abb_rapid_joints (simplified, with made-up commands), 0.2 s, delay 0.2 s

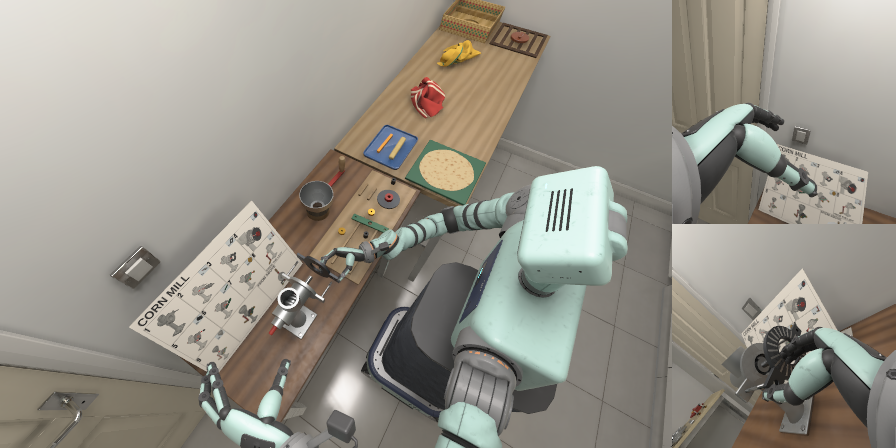R joints 31 17 -47 110 9 -28 127, 428 129 171, 1 100 0, 100 -1 0, 40, tips 10 10 104, 18 62 105, 5 63 106. L joints -13 87 72 114 116 -81 100, 370 418 515, 61 -61 -50, -77 -60 -22, 81, tips 13 10 103, 18 -89 104, 3 -89 105. Torso joints 295. Base. Camera 244 391 982, 27 -43 -86, -85 -53 0
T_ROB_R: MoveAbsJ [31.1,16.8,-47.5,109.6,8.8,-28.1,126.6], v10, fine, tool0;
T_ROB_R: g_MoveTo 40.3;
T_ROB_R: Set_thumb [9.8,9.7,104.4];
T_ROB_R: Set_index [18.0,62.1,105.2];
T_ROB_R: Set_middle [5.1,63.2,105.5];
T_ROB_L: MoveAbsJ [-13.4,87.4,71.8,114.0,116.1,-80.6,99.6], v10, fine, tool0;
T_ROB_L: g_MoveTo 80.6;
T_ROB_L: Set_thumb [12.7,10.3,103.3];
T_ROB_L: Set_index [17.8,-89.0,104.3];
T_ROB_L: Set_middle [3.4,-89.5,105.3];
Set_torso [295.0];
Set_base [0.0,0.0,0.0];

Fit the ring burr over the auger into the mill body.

T_ROB_R: MoveAbsJ [32.0,16.1,-47.8,109.8,10.0,-30.8,127.0], v30, fine, tool0;
T_ROB_R: g_MoveTo 25.1;
T_ROB_R: Set_thumb [17.9,60.7,81.3];
T_ROB_R: Set_index [16.5,27.9,90.2];
T_ROB_R: Set_middle [4.1,43.7,98.1];
Set_base [0.0,0.1,0.0];
